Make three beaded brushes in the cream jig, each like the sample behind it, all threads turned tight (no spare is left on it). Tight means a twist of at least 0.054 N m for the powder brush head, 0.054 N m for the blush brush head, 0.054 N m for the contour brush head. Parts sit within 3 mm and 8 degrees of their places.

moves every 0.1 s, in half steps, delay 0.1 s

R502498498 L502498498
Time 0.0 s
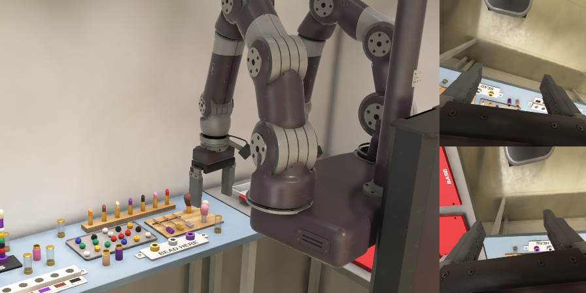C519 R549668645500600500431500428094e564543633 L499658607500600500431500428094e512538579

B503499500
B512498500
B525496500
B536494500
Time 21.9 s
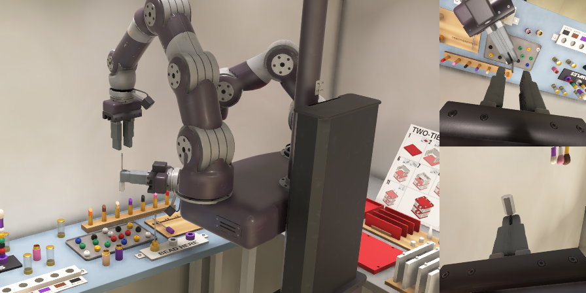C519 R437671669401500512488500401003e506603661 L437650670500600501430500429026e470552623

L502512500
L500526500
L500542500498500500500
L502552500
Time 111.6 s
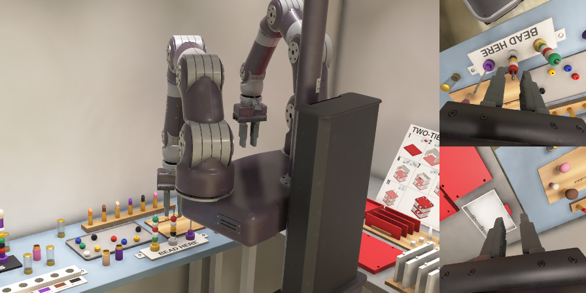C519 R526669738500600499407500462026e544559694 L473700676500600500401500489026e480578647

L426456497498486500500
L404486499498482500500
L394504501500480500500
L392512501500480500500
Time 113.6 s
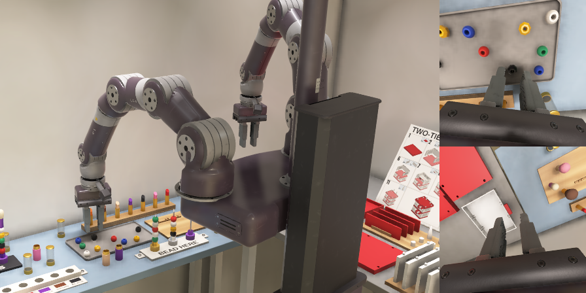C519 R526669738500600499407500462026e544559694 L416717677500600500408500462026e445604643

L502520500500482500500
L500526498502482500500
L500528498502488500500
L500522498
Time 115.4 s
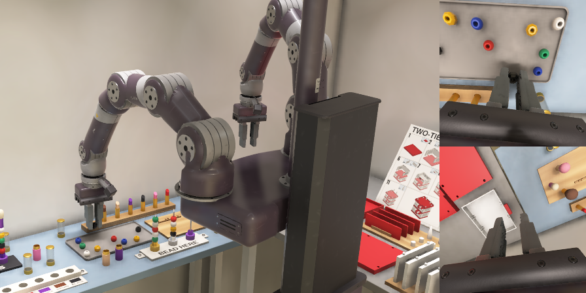C519 R526669738500600499407500462026e544559694 L417712677499600501415500448016e446600643

L540406497498492498500
L564424495498490498500
L586452493498490498500
L600476493500492498500
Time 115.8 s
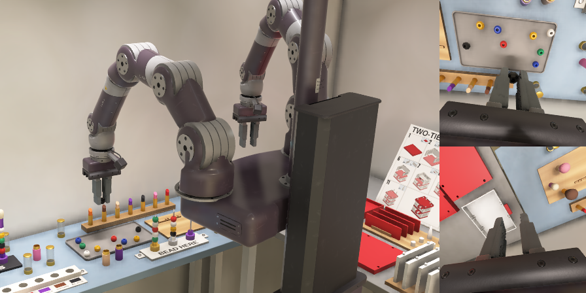C519 R526669737500600499407500462026e544559694 L426692677499600501418499442016e456579640

L606492493500494498500
L608498493500494498500
L606500493
L606500493
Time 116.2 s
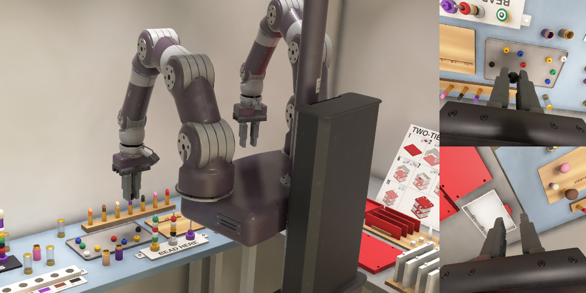C519 R526669738500600499407500462026e544559694 L446690676499600501421500439016e465574641

L604502493
L596502493
L574500493
L548500495
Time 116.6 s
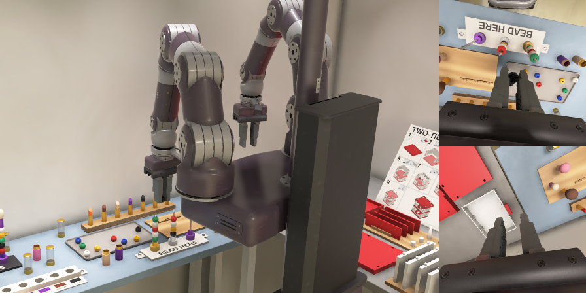C519 R526669738500600499407500462026e544559694 L467690675499600501421500438016e478571642

L524498496
hold
L500500498500500500500
hold
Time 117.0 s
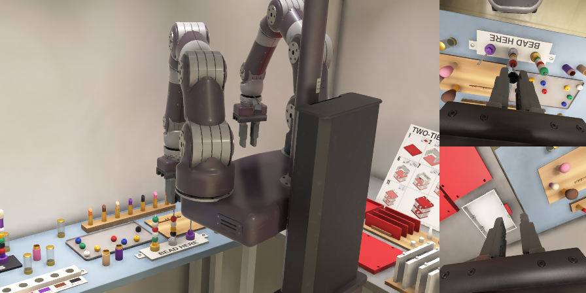C519 R526669738500600499407500462026e544559695 L474690674500600501421500438016e481571642

L500498498
L500498498
L500506498
L500516498
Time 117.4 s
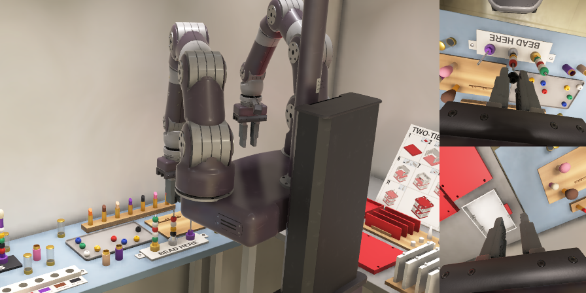C519 R526669738500600499407500462026e544559695 L474691674500600500421500438016e481571642

L500522498
L500524496
L500524496
L498524498
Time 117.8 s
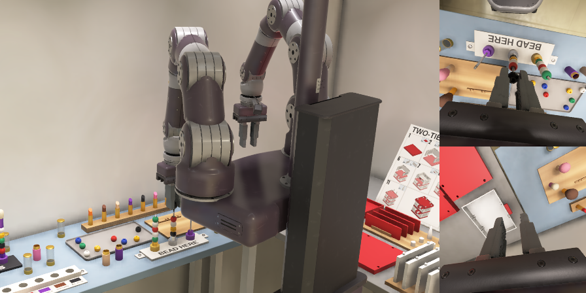C519 R526669738500600499407500462026e544559695 L474695674500600500421500438016e481574644

L500524498
L500520498
L500510496
hold
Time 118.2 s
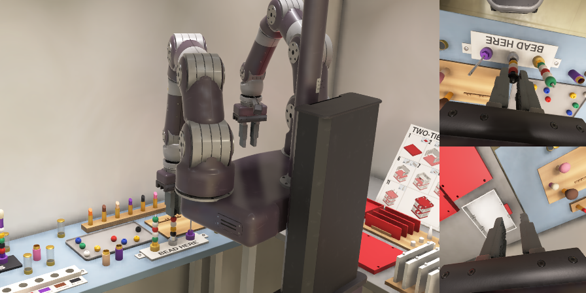C519 R526669738500600499407500462026e544559694 L474700674500600500421500438016e480579647

hold
L500498498
L500500498500500500510
hold
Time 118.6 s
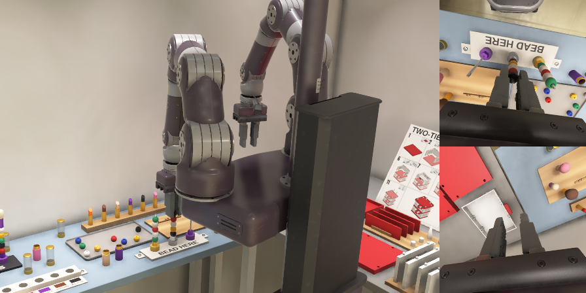C519 R526669738500600499407500462026e544559694 L473701674500600500421500438016e480579647

L500498498
hold
L500496498
L500484498500502500500
L494470498500504500500
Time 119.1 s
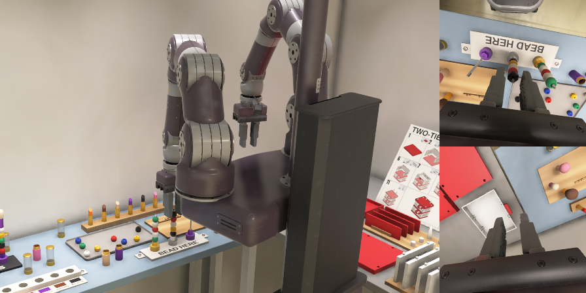C519 R526669738500600499407500462026e544559694 L473701674500600500421500438026e480579647

L468464498500502500500
L436466497498498500500
L410480501498492500500
L398498503500490500500
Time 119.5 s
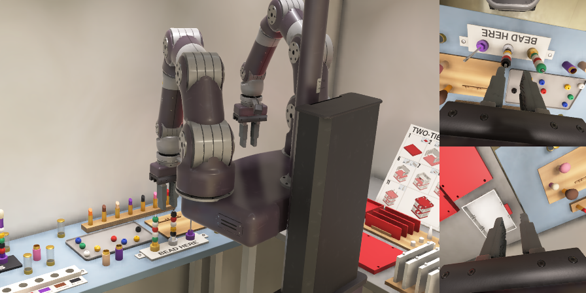C519 R526669738500600499407500462026e544559694 L467694675500600500421500439026e476574644

L392510505500490500500
L394516503500492500500
L402534501500496502500
L416554499500502502500
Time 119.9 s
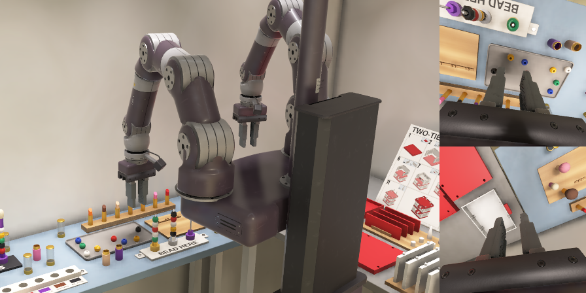C519 R526669738500600499407500462026e544559694 L444695676501600499425500434026e463579643

L442576499502506502500
L466586500502508502500
L486570500502508502500
L496546500500506502500
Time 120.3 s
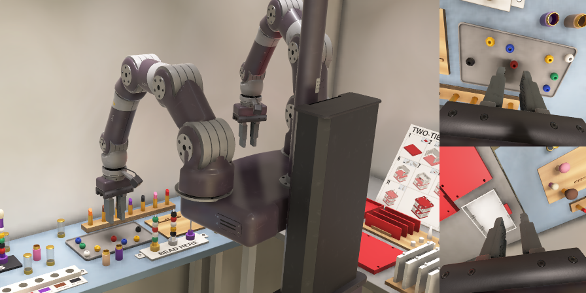C519 R526669738500600499407500462026e544559694 L431710676501600499423501436026e453594645

L502524498500504502500
hold
hold
hold
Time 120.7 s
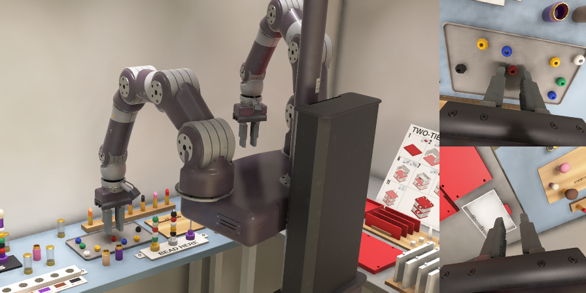C519 R526669738500600499407500462026e544559694 L431717676500600499421500439026e452600646

L500506498502500502500
L498516498
L500522498
L500524498
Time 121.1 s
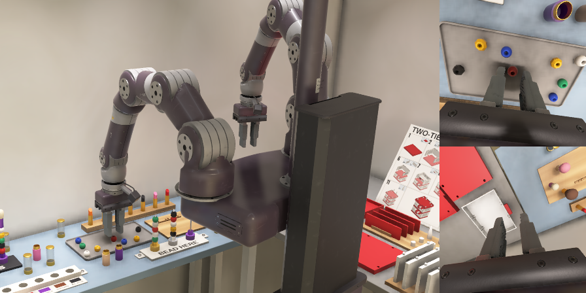C519 R526669738500600499407500462026e544559694 L431719676499600500421500439026e452601646

L500522498
L500518498
L500510500
hold
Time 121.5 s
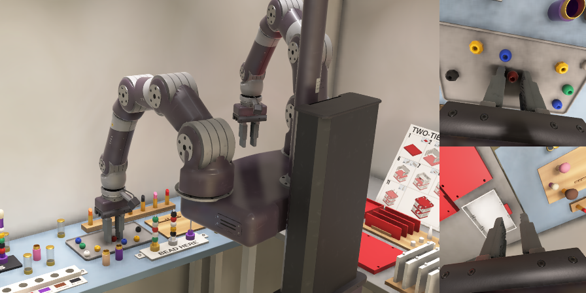C519 R526669738500600499407500462026e544559694 L431724676500600500421500439026e452605647

hold
L500498498502500500486
hold
hold
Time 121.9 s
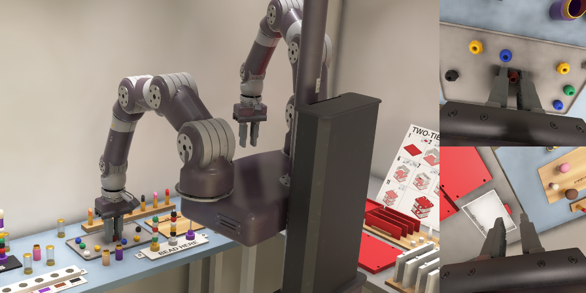C519 R526669738500600499407500462026e544559694 L431724676499600501421500439017e452606647

L502498496500500500493
L502494496
L502480498
L500460498500500500504
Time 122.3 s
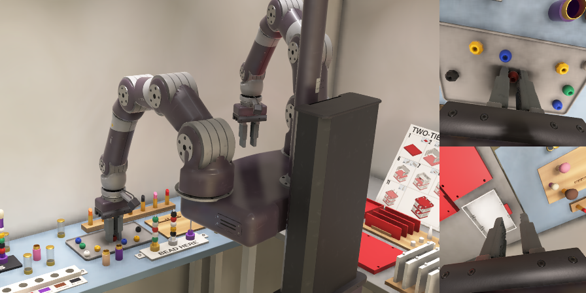C519 R526669738500600499407500462026e544559694 L431723676499600501421500439016e452605647

L500428498
L504402496
L514388498
L530392500498498498500
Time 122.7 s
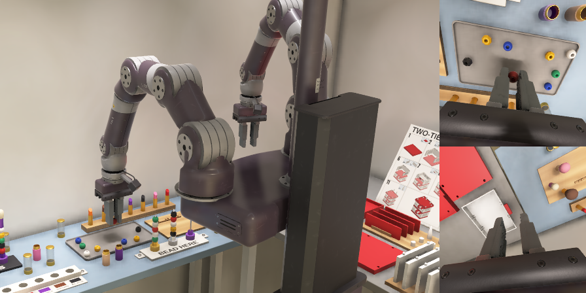C519 R526669738500600499407500462026e544559694 L431707676499600501421500439016e454593644

L560414505
L588440511
L606468513498498500500
L614488516
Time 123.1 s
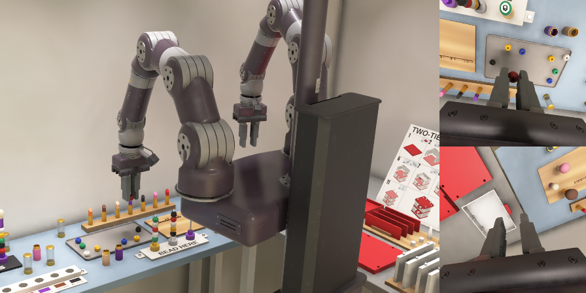C519 R526669737500600499407500462026e544559694 L445690678499600501422500438016e463577642

L616498516500500498500
L616500514
L614502514
L608502513502502498500
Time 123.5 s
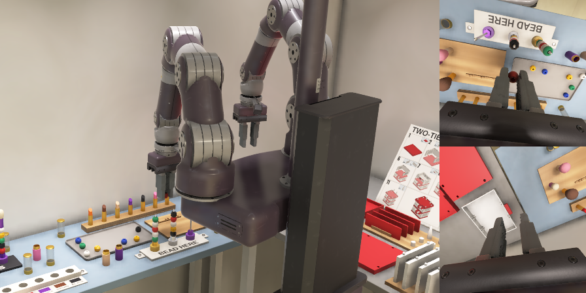C519 R526669738500600499407500462026e544559694 L469690682499600500422499437016e478574644

L586500509
L558500505500502498500
L528500502
hold
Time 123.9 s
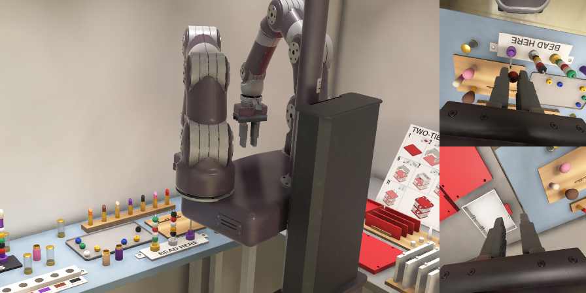C519 R526669738500600499407500462026e544559694 L485690684499600500421500438016e489573646

hold
hold
L502508496
L502518498
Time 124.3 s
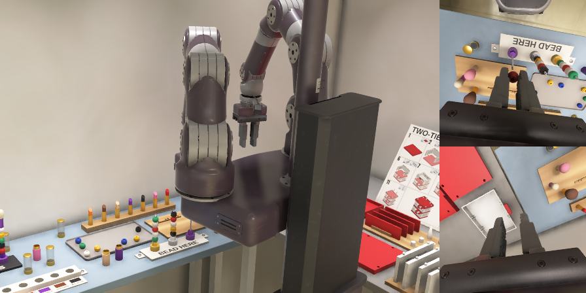C519 R526669738500600499407500462026e544559694 L485691684500600501421500438016e489574646

L500524498
L498524498
L498526500
L500532498
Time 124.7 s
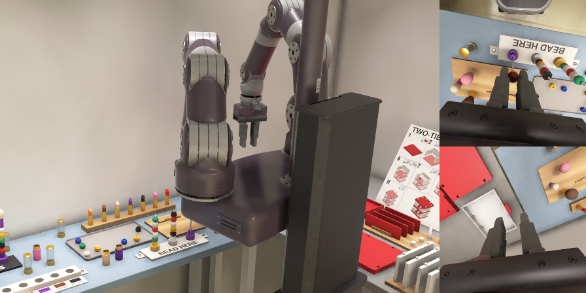C519 R526669738500600499407500462026e544559694 L485696684500600500421500438016e489577649

L500544498
L500556498
L500564498
L500560498
